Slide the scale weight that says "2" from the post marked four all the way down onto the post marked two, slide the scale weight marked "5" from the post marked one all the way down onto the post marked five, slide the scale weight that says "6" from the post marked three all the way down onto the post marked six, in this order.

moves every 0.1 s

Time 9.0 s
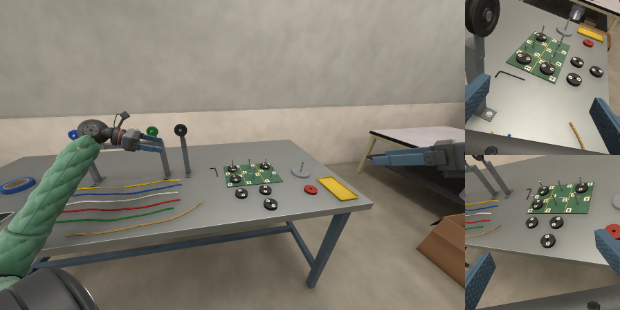C528 R593547334443547567580515558110e681615235 L427568398585538536540496409110e340631294

R500499498500500500472 L500498498
R496500502
R490502508499501499500 L501498499
R482504516497502498500
R475506522496503497500 L500499499
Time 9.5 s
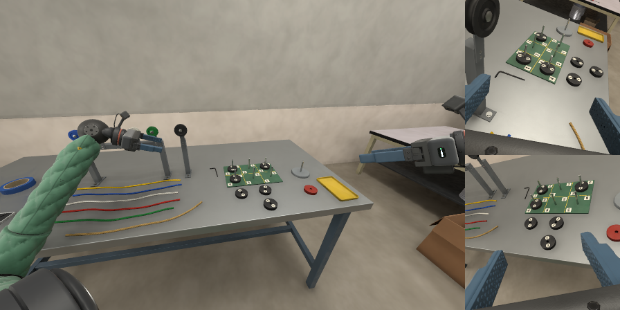C528 R587549340445550567582515556082e679613241 L427568398585538536540496409110e340630294

R469509527496503496500
R465510530495503496500
R463511532495504496500
R463512533495504495500
R464512531495504495500
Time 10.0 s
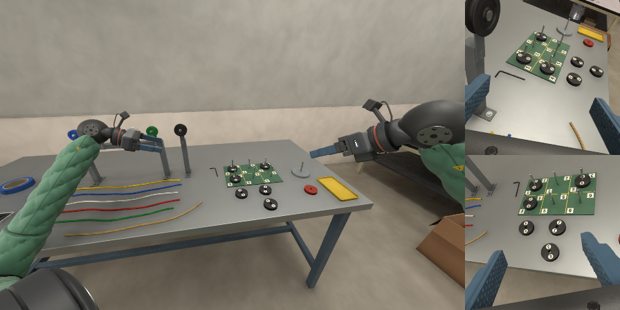C528 R567556357454561565586513549082e670607267 L427568398585538536540496409110e341631293

R464513531495504496500e471494548
R464514531494503496500e469496546 L501497498
R464515531494503496500
R464516531495504495500 L501498498
R465517531495504495500
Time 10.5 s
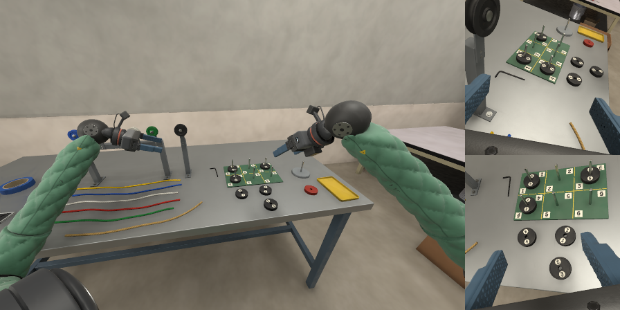C528 R547565375464571560590510541082e654603291 L427568397585538536540496409110e341631293

R466517530495504496500
R466519530495504496500
R466520530495504496500
R466521530495504496500
R466523529495503496500
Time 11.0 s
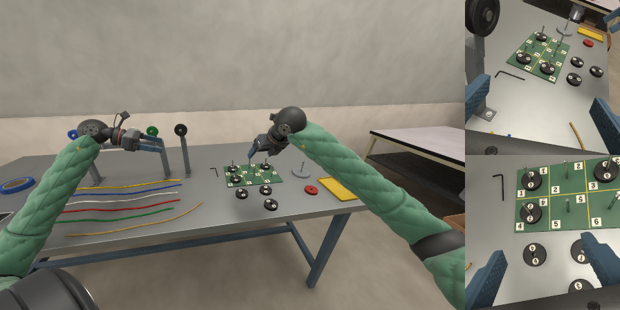C528 R527577392475580554594507534082e637599308 L427568397585538536540496409110e341630293

R468524528495503496500
R468526528495504495500e461501524
R469528527495504495500
R471528524496503496500
R477525520496503497500
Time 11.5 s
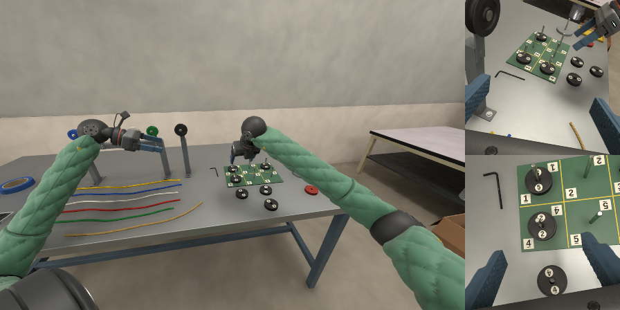C528 R510593407485587548596501528082e618598320 L428568397585538536540496409110e341630293

R484519514497502498500
R488513510498502499500
R494506505
R498501500500500500500
hold
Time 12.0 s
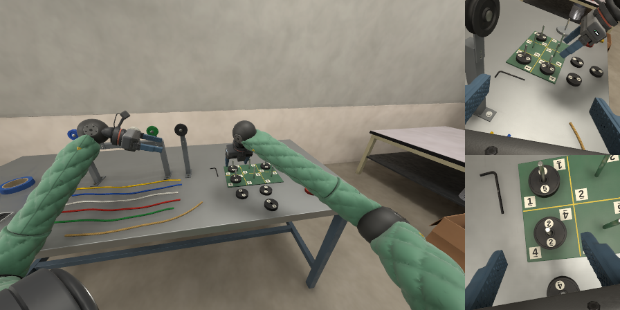C528 R506598411488588545597500526082e610598323 L428568397585538536540496409110e341630293

hold
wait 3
R501497498
hold
hold
hold
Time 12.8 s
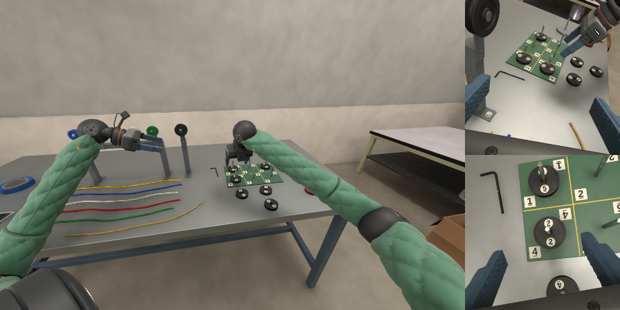C528 R506598411488588545597500526082e611598323 L428568397585538536540496409110e341630293

R501502512
R500507524500501499500
R500516518
R500524505
R501535499e498524493
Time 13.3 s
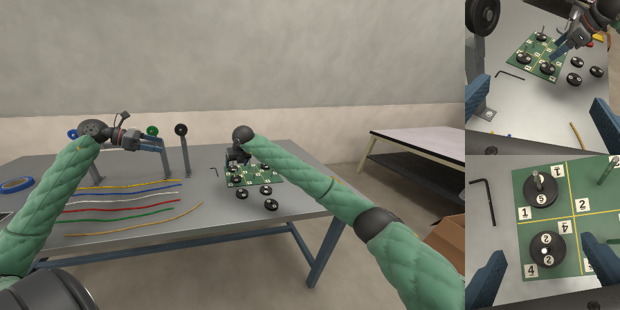C528 R506607418489589545597500525082e608599323 L428568397585538536540496409110e342630292

R501543498e497529491
R501539498
R501531499
R500521499
R500510498
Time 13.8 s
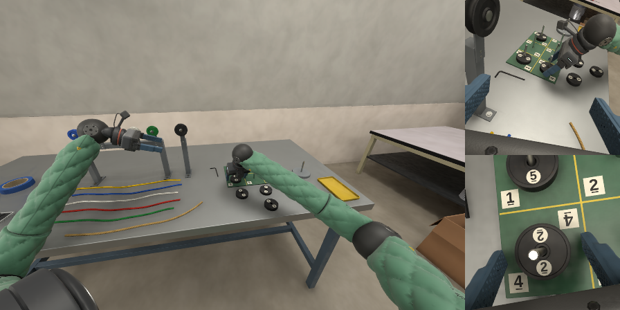C528 R506625418489588545597500525082e609610319 L428568397585538536540496409110e341630293

R500503498
hold
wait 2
R501498499500500500460
R501498499500500500460
R500498499501500500460
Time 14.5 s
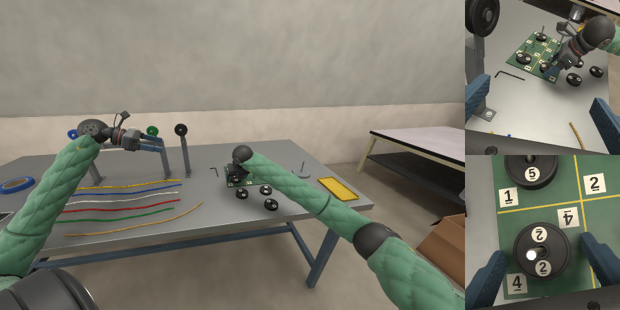C528 R506626418489588545597499525070e609611319 L428568397585538536540496409110e341630293

hold
R501498498500500500460
R501498498500500501490
R500497499500500501490
R500494498500500500490
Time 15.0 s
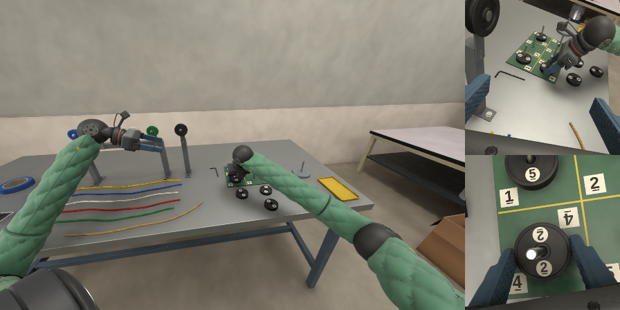C528 R506626418488588545597500525059e609611319 L428568397585538536540496409110e341630293

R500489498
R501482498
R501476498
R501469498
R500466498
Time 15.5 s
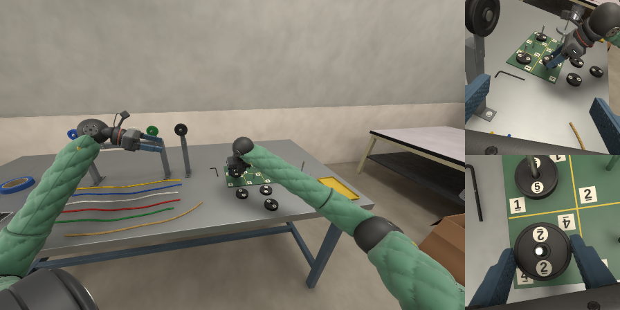C528 R506615417488588546597500525059e609606321 L428568397585538536540496409110e341630292

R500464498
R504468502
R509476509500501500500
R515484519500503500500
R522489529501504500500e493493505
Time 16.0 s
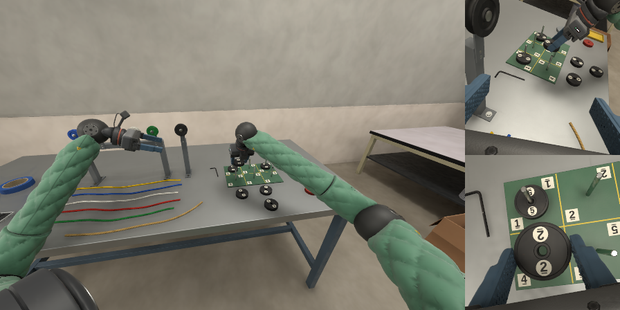C528 R511602424490588545598500522059e609597324 L428568397585538536540496409110e341630293

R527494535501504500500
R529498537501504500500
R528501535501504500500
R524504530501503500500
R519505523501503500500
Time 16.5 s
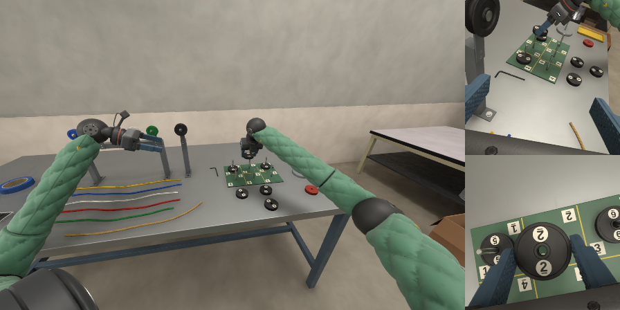C528 R525604443493588546599500515059e607593326 L428567397585538536540496409110e341630292

R511505513
R506503505
hold
hold
hold
R500500499
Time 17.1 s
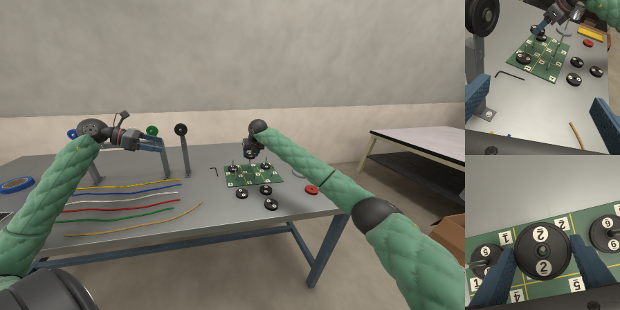C528 R527606446493588547599500514059e607593326 L428567397585538536540496409110e341630292

R499502500
R500504499
R500506498
R501509498
R501512498
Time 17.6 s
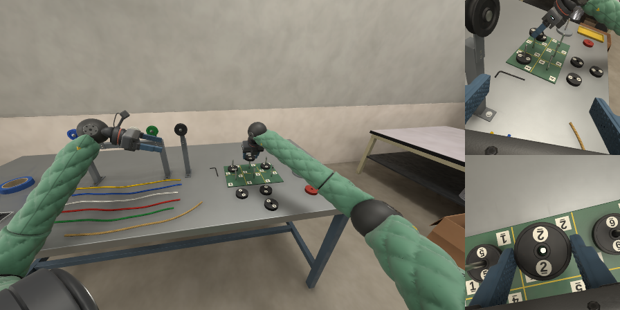C528 R526610446494588547599500514059e607595325 L428567397585538536540496409110e341630292

R500516498
R500517499
R500517499
R500516498
R500515498
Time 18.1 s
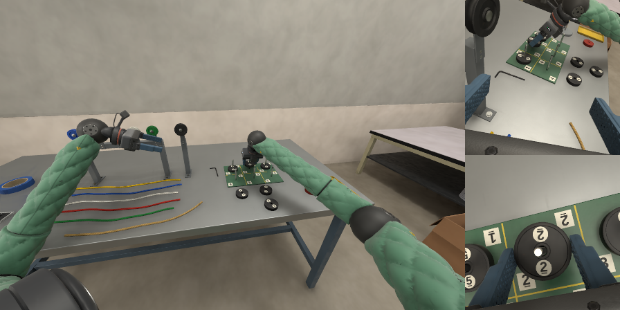C528 R526620446494588547599500514059e607600324 L428567397585538536540496409110e341630292

R501511498e491511500
R501508498e492509500
R500505498
R500502499
hold
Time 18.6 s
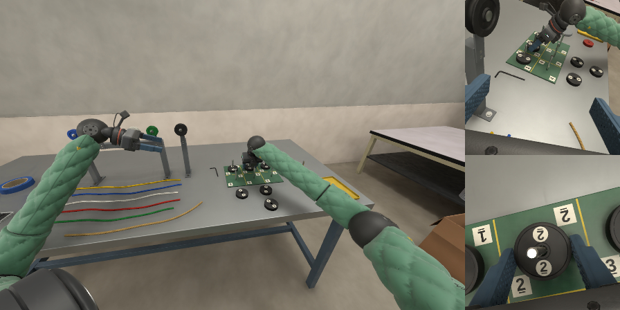C528 R526626446493588547599500514059e606603323 L428568397585538536540496409110e341630292

hold
R500499499500500501523
hold
hold
hold
hold
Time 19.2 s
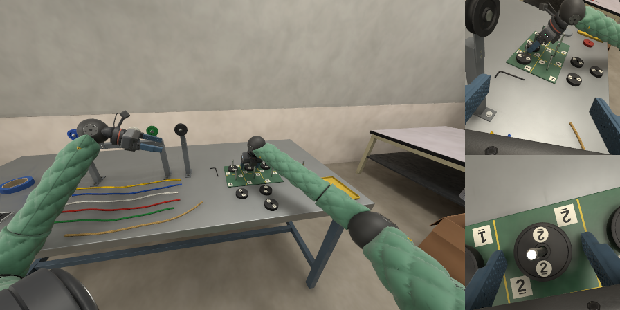C528 R526626447493588547599500514082e606604323 L428568397585538536540496409110e341630292

hold
R501493498
R501483498
R499472498
R496464498500499500500
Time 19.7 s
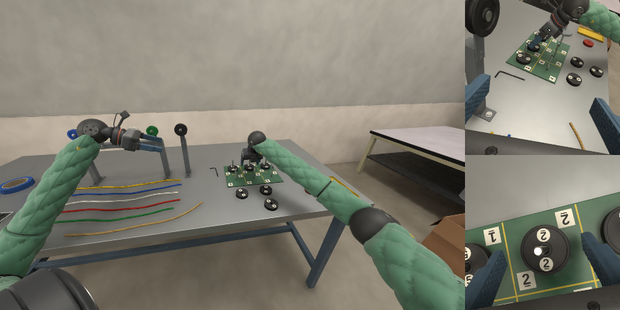C528 R526618446493588547599501515082e606601324 L428568397585538536540496409110e341630292

R489459498500498500500
R481458496500497500500
R471469494500497500500
R462484493500497499500
R461503494500497500500
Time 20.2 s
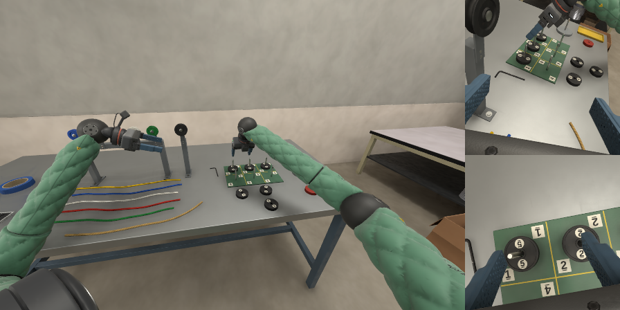C528 R511603444491588546598500520082e599591329 L428568397585538536540496409110e341630293

R467521494500498500500e473514504
R477532495500498500500e479521500
R486535497500497500500
R496532498
R499526498
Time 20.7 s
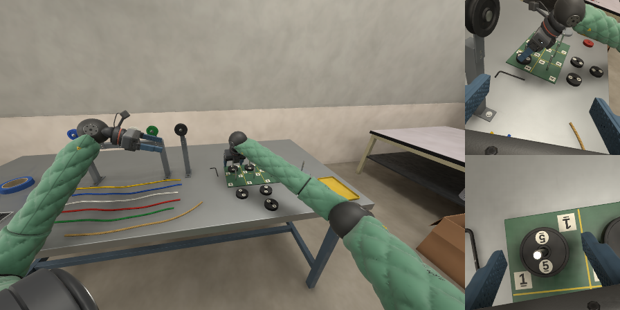C528 R502621443489588545597500524082e593599328 L428568397585538536540496409110e341630292

R500518498
R500510499
R501504499
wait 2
R500498498
hold
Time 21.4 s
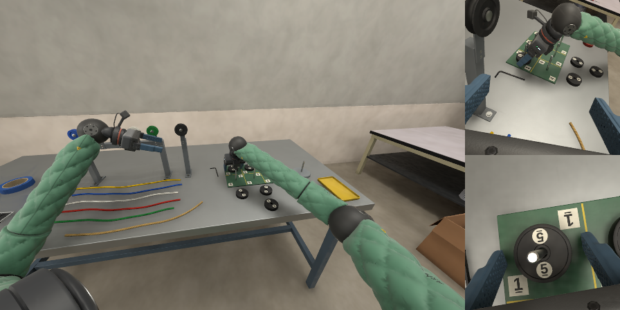C528 R502626443489588546597500523082e593603327 L428568397585538536540496409110e341630293

hold
R501498499500500500460
R501498499500500500460
R500498499500500501460
R500498498500500501460
R501498498500500500490
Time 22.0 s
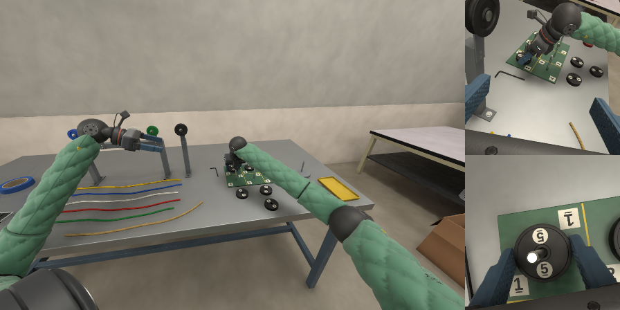C528 R502626443489588545597500523059e593603327 L428568397585538536540496409110e341630293

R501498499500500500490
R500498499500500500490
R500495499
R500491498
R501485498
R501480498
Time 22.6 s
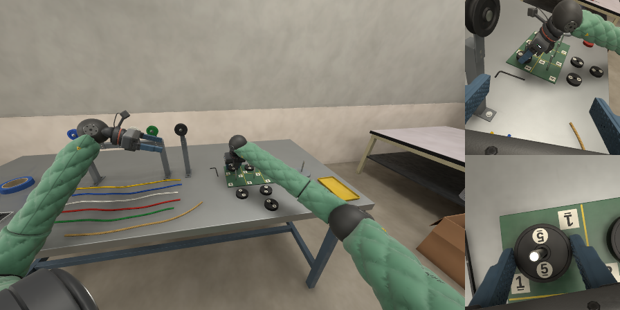C528 R502623442489589545597500523059e593601327 L428568397585538536540496409110e341630292

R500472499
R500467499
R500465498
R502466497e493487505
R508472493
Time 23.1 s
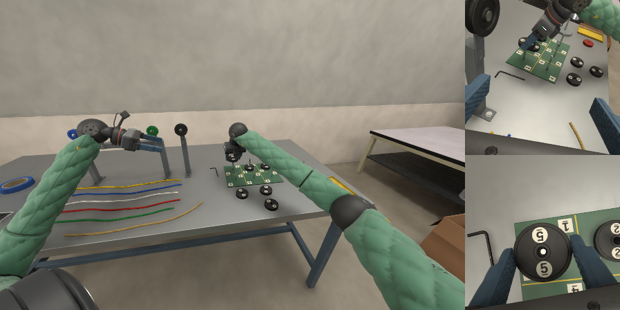C528 R502608442489589545597500523059e593593330 L428568397585538536540496409110e342630292

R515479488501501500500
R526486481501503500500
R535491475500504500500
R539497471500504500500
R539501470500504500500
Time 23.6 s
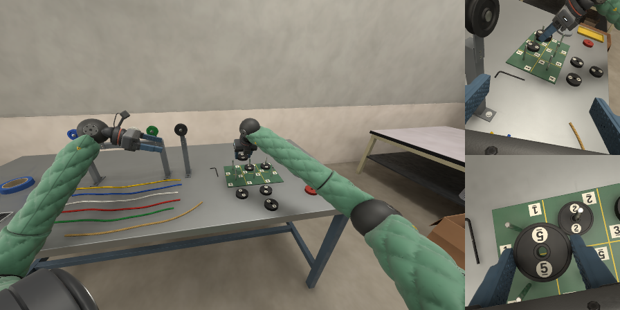C528 R517602432491588547598500518059e609595324 L428568397585538536540496409110e341630292

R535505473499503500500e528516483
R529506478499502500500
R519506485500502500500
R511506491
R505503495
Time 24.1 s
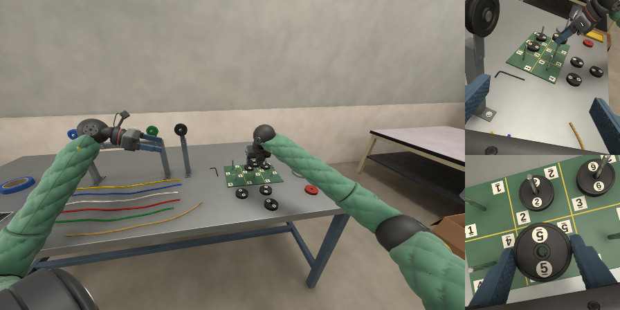C528 R530606423493588547599500514059e621601317 L427567397585538536540496408110e341630293

hold
L500498498
hold
R500498498
R500501498
R500504498
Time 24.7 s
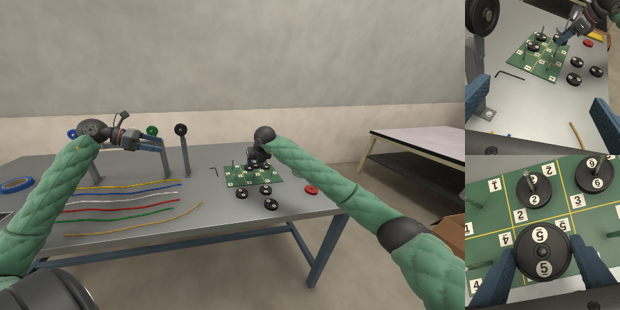C528 R530607422493588547599500514059e622601317 L427567397585538536540496409110e341630293

R501506498 L501498499
R501507498
R500510498
R500513498
R500515499
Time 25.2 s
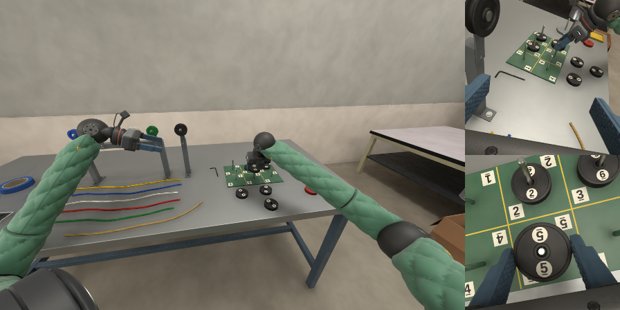C528 R530613422493588547599500514059e622604315 L427567397585538536540496409110e341630293

R500517499
R500518498 L500498498
R500516498
R500514498
R501511498
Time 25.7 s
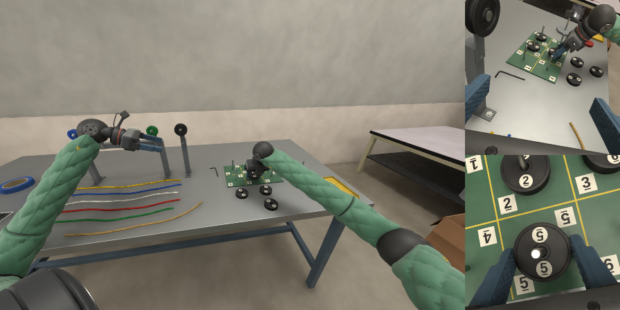C528 R530624422493588546599500514059e622609313 L427567397585538536540496409110e341630293

R501508499
R501505499
hold
R500499498
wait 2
R501499499500501500522
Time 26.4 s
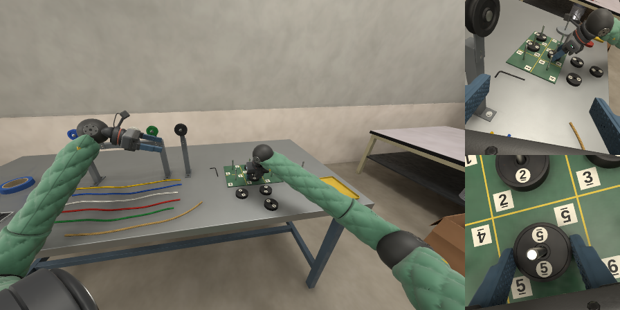C528 R530626422493588547599500514059e622611312 L427567397585538536540496409110e341630293

hold
hold
R500499499
R500494499
R500484499
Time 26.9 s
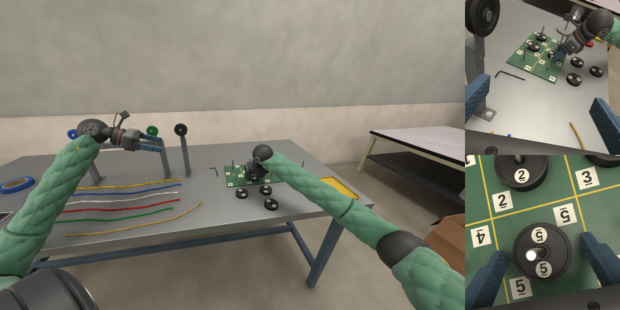C528 R530626422494588547599500513081e622611313 L427567397585538536540496409110e341630293

R501473500
R503463502500501500500
R508460508500502500500e493482511
R513462516500502500500
R519469524500502500500
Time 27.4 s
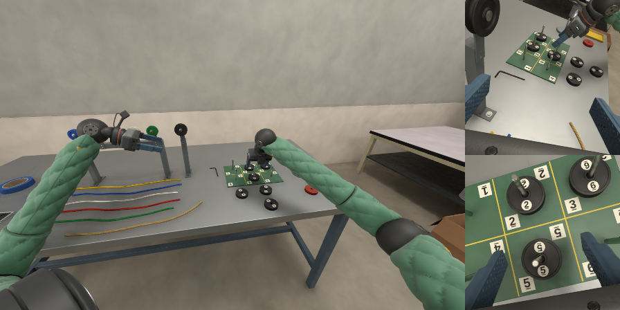C528 R534608427495588547599500511081e621601317 L427567397585538536540496409110e341630293

R523477530500502500500
R525488532500503500500
R526499533
R524512531501502500500
R522524527501503500500
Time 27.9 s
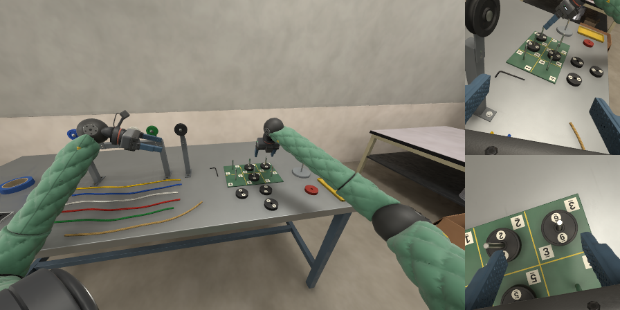C528 R546605445497589546600500507081e619594321 L427567397585538536540496409110e341630293

R516531519
R509533511501502500500
R505532504
R502525500
R501519499e491514499
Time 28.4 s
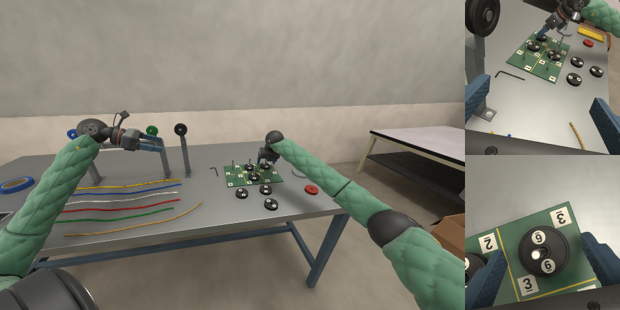C528 R551622451498588547600500504081e617600319 L427567397585538536540496409110e341630292

R500511498
R500504498
hold
hold
hold
R500498499500500500460
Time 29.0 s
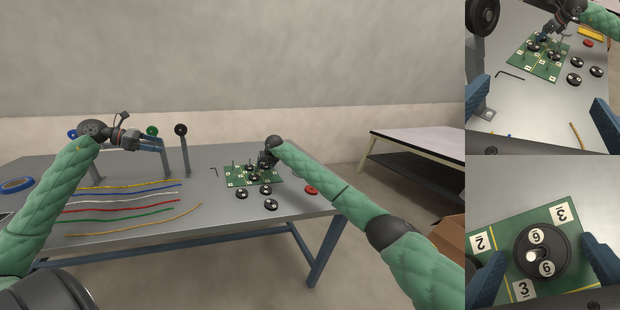C528 R551626451498588547600500504081e616603319 L427568397585538536540496409110e341630292

R500498499500500500460
R500499499500500500460
R500499498500500500460
R500498498500500500490
R501498499500500501490
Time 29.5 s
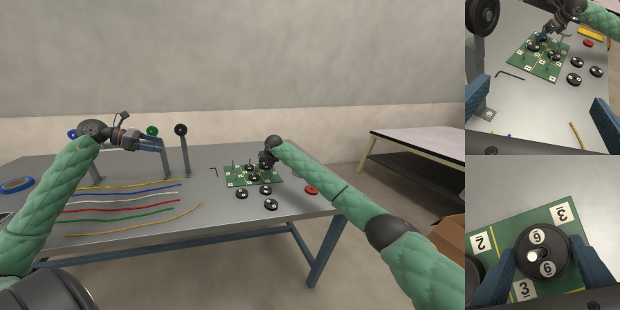C528 R551626451498588547600500504059e616603319 L427568397585538536540496409110e341630292

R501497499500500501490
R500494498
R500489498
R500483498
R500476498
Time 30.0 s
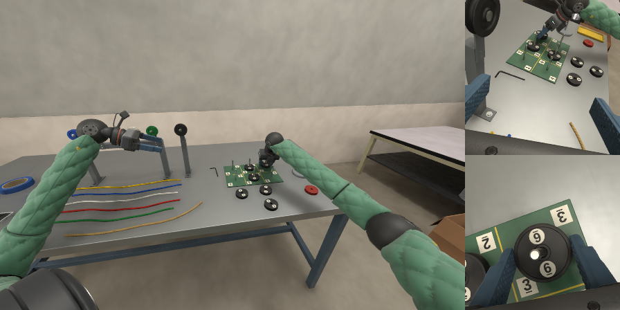C528 R551622451498588547600501504059e616601319 L427568397585538536540496409110e341630292

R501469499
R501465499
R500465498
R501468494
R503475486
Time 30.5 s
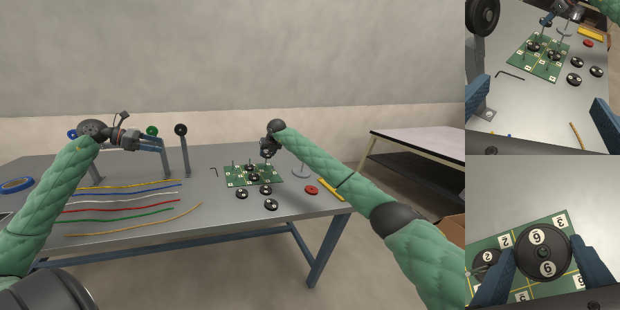C528 R551605449498588547600501504059e618593321 L427568397585538536540496409110e341630292

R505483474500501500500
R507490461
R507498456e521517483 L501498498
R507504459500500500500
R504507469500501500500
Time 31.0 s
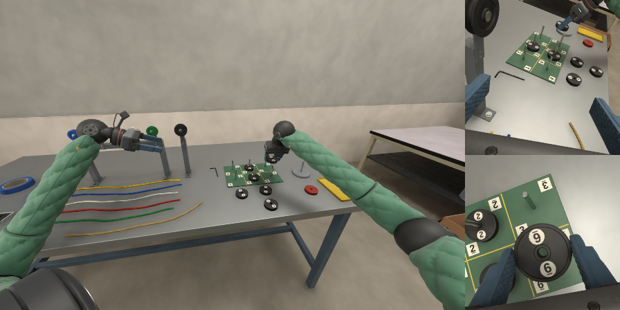C528 R555604430498588547600500503059e630598313 L427568397585538536540496409110e341631293

R503508480
R501506490
L500498499
R500498498
hold
hold
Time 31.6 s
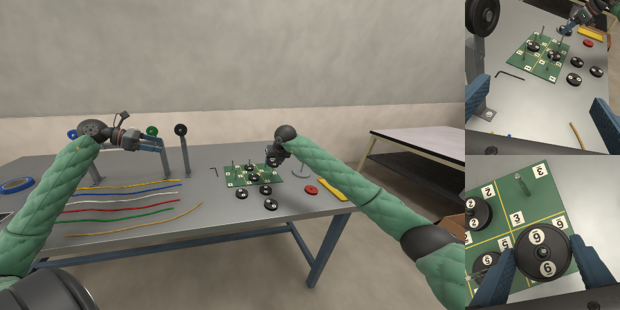C528 R555606426499588547600500502059e633601310 L427568397585538536540496408110e341631292

R500498499496500500500
R500498499493500500500
R500500499495500500500
R501503499
R501505498
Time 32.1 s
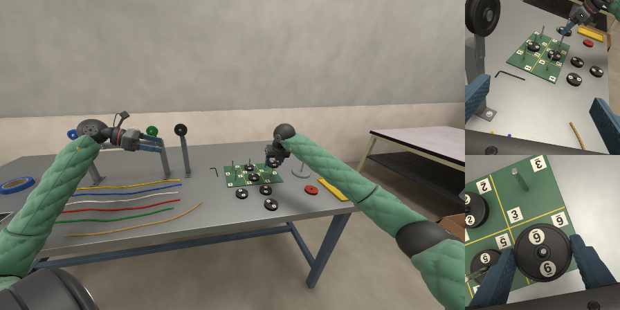C528 R555608426499591540600500502059e631600312 L427568397585538536540496409110e341631292

R501505498
R500509498 L501498498
R500512498
R500516499
R500517499
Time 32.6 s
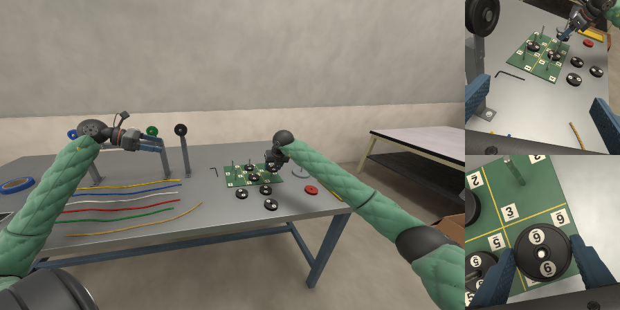C528 R555616426499591541600500502059e631603310 L427568397585538536540496409110e341631292

R500518498
R501516498
R501514498
R500512498
R500508499
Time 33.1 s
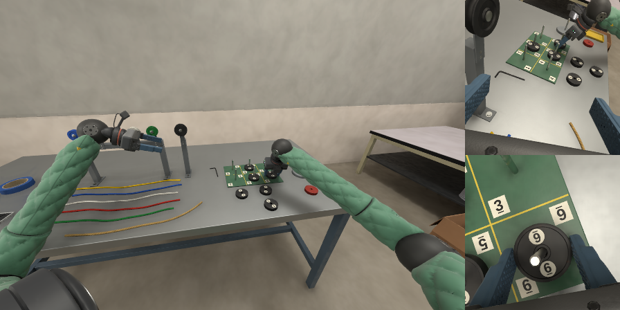C528 R555625426499591540600500502059e631608308 L427568397585538536540496409110e341631292

R500505499
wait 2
R501499499
hold
R501500499500500500523
hold
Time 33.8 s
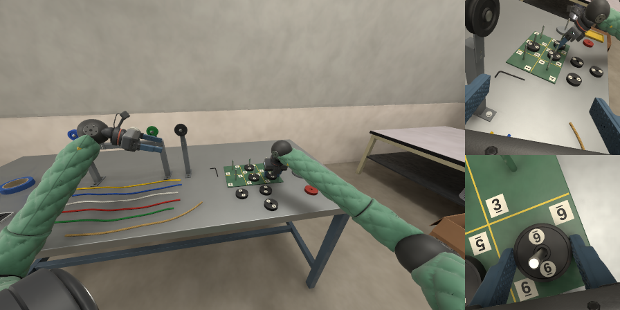C528 R555626426499591541600500502062e631609308 L427568397585538536540496409110e341631293

hold
hold
R500496498
R500488498
R500478499
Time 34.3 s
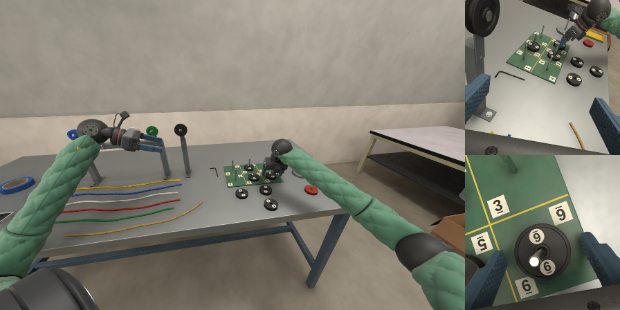C528 R555624426499591541600500502082e631608308 L427568397585538536540496409110e341631293

R500469499
R501462498e495485510
R501456496e495483510
R500455492
R500456486
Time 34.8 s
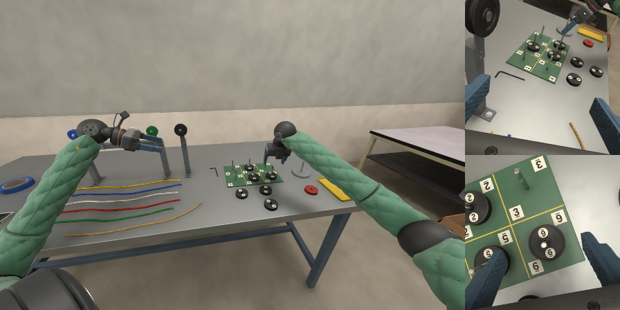C528 R555602424499591541600500502082e632599312 L427568397585538536540496409110e341630293

R501460479
R502467471
R502473466
R501480464
R500487466e513494492
